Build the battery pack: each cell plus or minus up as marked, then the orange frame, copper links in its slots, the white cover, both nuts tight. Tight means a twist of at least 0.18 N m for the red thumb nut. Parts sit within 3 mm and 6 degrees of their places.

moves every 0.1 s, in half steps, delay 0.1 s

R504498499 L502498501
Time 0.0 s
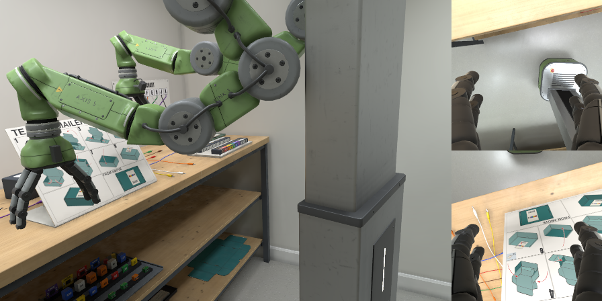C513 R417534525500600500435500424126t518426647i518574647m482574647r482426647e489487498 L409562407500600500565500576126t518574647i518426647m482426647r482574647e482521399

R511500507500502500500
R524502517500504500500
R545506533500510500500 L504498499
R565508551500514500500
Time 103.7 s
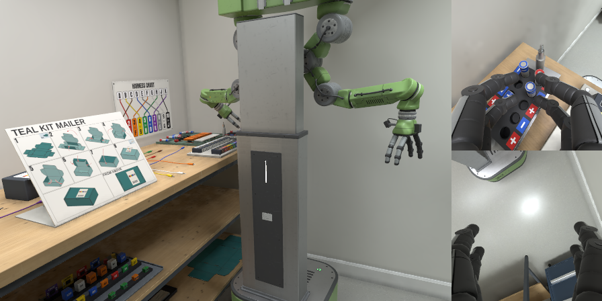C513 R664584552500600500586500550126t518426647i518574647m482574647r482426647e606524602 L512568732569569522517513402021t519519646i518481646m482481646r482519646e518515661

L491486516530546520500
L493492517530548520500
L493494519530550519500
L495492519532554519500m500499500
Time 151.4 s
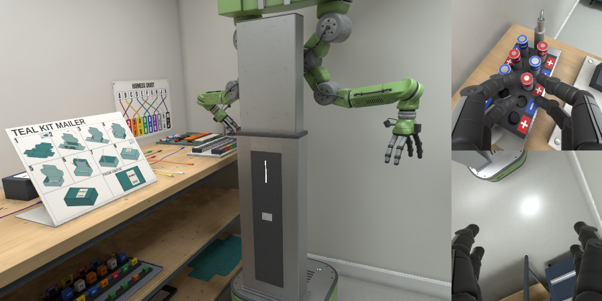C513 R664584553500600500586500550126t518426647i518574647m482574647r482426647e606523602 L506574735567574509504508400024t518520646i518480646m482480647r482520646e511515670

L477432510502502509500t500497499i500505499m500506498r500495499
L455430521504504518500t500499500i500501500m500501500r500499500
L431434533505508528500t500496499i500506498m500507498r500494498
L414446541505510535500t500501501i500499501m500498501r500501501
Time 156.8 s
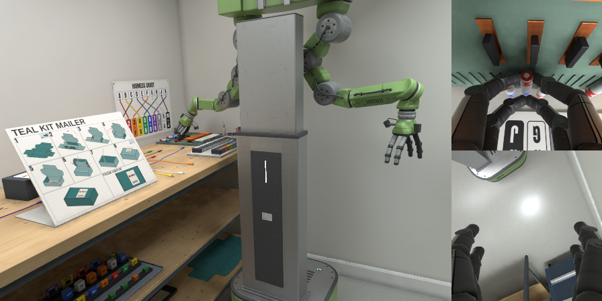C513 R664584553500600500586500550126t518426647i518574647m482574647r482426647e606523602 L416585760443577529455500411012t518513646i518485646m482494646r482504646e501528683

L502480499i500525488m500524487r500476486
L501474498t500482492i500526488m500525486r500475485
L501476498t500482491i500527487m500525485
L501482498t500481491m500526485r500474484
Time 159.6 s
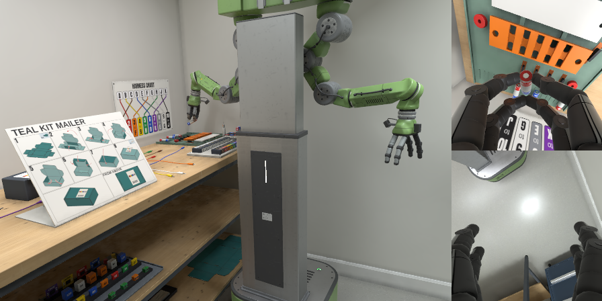C513 R664584553500600500586500550126t518426647i518574647m482574647r482426647e606523602 L446558749486597520481517403011t518512646i518485646m482495645r482504646e501520681

L565478480492490461500
L565480482492492461500
L566480485490494460500
L568480487490496460500
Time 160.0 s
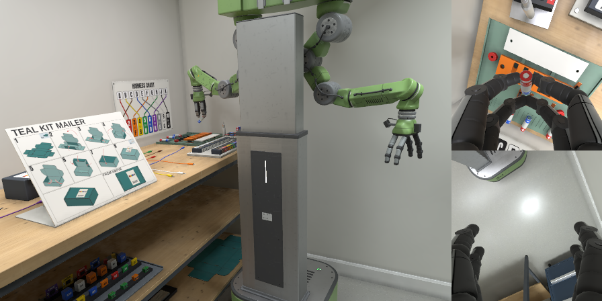C513 R664584553500600500586500550126t518426647i518574647m482574647r482426647e606523602 L460554746513598515492516402011t518512646i518485646m482495645r482504646e501512681

L567480489490498460500
L569482490488498460500
L570484492488500460500
L573486497488504461500
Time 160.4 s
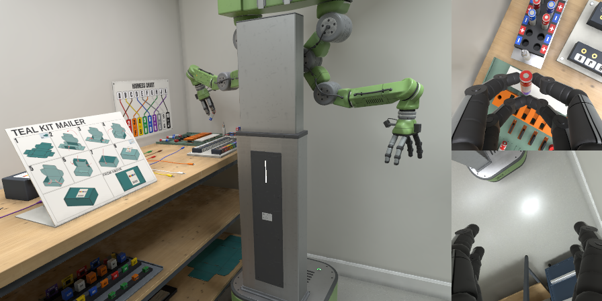C513 R664584553500600500586500550126t518426647i518574647m482574647r482426647e606523602 L474550744537593509497510401011t518512646i518485646m482495645r482504646e500504681

L576494502488506461500
L579508507490508462500
L575526508491510464500
L568544510493510471500
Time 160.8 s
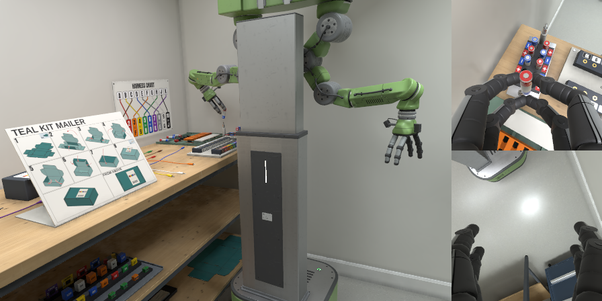C513 R664584553500600500586500550126t518426647i518574647m482574647r482426647e606523602 L492550744564577498494502400011t518512646i518485646m482495645r482504646e500496686

L551554510496508478500
Re500498500 L529556506497506487500e498544516
L512556501
L503554497
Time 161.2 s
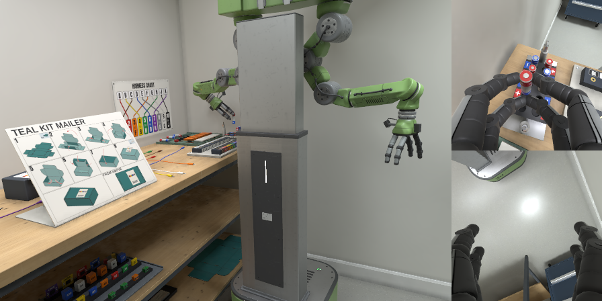C513 R664584553500600500586500550126t518426647i518574647m482574647r482426647e606523602 L502560746573568491489500401011t518512646i518485646m482495645r482504646e499502690

L501542498
L501532496
L501518498
hold
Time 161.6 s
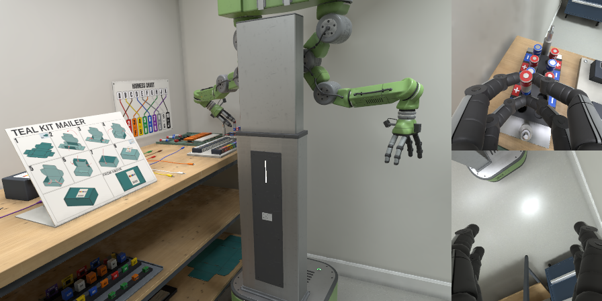C513 R664584553500600500586500550126t518426647i518574647m482574647r482426647e606523602 L502570746574567491488500401011t518512646i518485646m482495645r482504646e499509690

L501498498
hold
hold
L501500498501498498500
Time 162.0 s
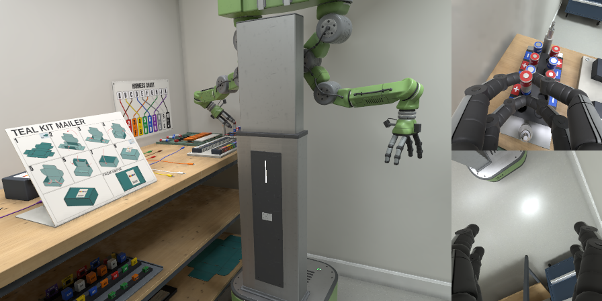C513 R664584553500600500586500550126t518426647i518574647m482574647r482426647e606523602 L502571746573567491489500401011t518512646i518485646m482495645r482504646e499510690

L501504498501496498500
L499508496501494496500
L499512496501492496500
L501516496
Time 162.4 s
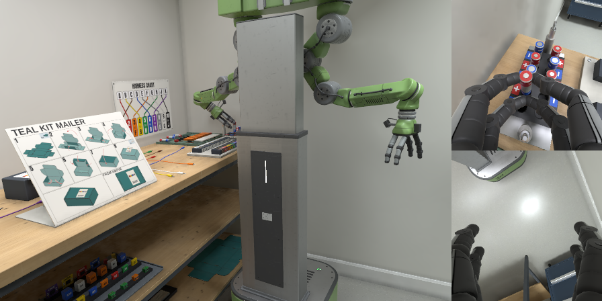C513 R664584553500600500586500550126t518426647i518574647m482574647r482426647e606523602 L502572746575566494492500400011t518512646i518485646m482495645r482504646e499511689

L501518496
L501518498
L501518498
L501516498t500472484m500539470
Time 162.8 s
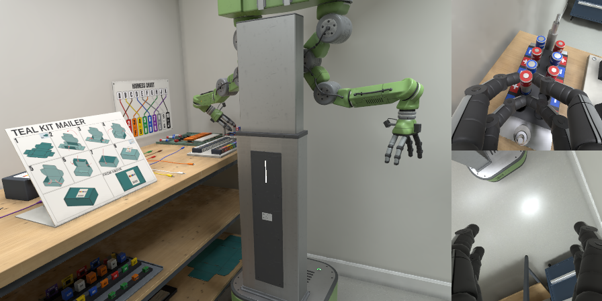C513 R664584553500600500586500550126t518426647i518574647m482574647r482426647e606523602 L502576746575565495493501400011t518512646i518485646m482495645r482504646e499513689

L501510498502498501500
hold
L501500498500500500500
L501498498
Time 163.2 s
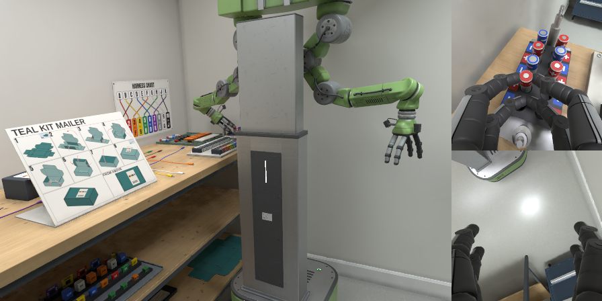C513 R664584553500600500586500550126t518426647i518574647m482574647r482426647e606523602 L502579746575565496494501400011t518512646i518485646m482495645r482504646e499515689

hold
Lt500478488i500534480m500531479r500468478
Lt500492497i500513495m500512494r500488494
Lt500501500i500500501m500499500r500501500
Lt500501500i500499500
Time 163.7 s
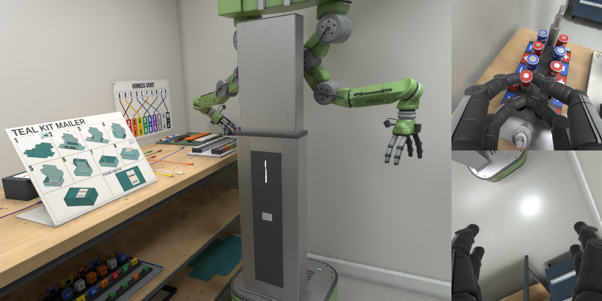C513 R664584553500600500586500550126t518426647i518574647m482574647r482426647e606523602 L502579746575565496494501400012t518513646i518485646m482494646r482504646e498515689

Lt500501500i500498500m500499500r500501500
Lt500501499i500498499m500499499r500501499
Lt500505500i500495500m500494500r500506500
Lt500507500i500494500m500489500r500512500
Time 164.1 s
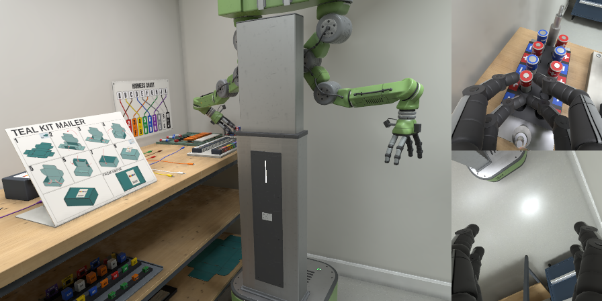C513 R664584553500600500586500550126t518426647i518574647m482574647r482426647e606523602 L502579746575565496494501400017t518515646i518482646m482492646r482507646e498515689

Lt500505501i500496501r500512501
Lt500501500i500499500
L501498498t500499500i500502500m500496501
L501488498i500503500r500502500
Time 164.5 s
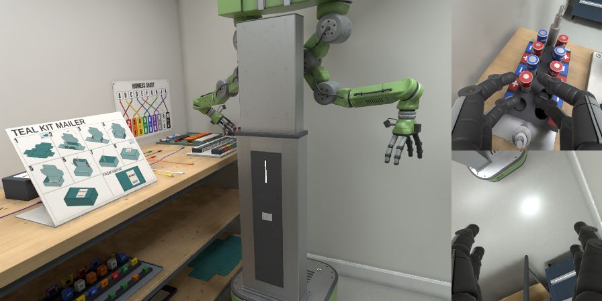C513 R664584553500600500586500550126t518426647i518574647m482574647r482426647e606523602 L502579746575565496494501400028t518521646i518477647m482482646r482518647e498515689

L501474498
L501454498
L496438499501500502500m500501500r500499500
L482432499502502509500t500499500r500499500
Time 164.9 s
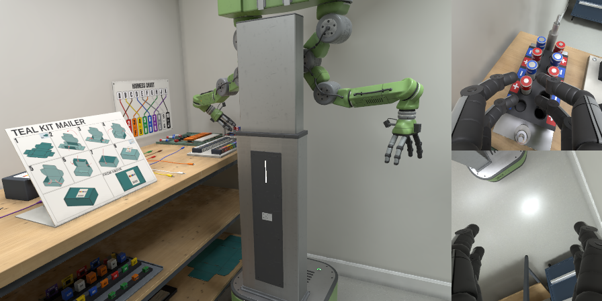C513 R664584553500600500586500550126t518426647i518574647m482574647r482426647e606523602 L502572746575566496494501400024t518520646i518480647m482480647r482520647e499510688

L465432501504504516500i500501500
L445438506508506525500t500497499i500506498m500506498r500495498
L432448506508508533500t500499500i500501500m500500499r500500499
L426460507509508536500m500499500r500501500
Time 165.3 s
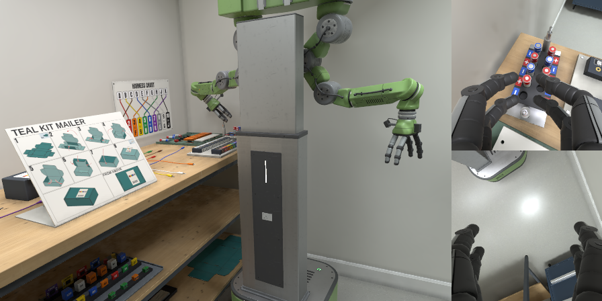C513 R664584553500600500586500550126t518426647i518574647m482574647r482426647e606523602 L492558747564577497491504401020t518518646i518483646m482483646r482517646e498502688

L426472507511508536500t500501501e493482502
L426484507511508536500e495488503
Re500500500 L426492505510508538500e496500501
L426498505508508538500
